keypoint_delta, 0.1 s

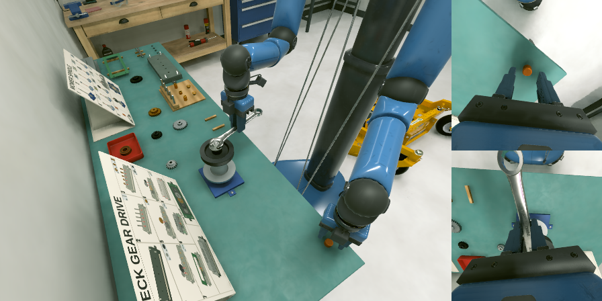R 6 487 539, 0 100 0, 68 1 -73, 20. L 249 628 218, 0 100 0, 83 0 -56, 43. Base. Camera 673, -5 75 66, 100 7 0

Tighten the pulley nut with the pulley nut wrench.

R513500481519501488485500510 L500500499 B500500500
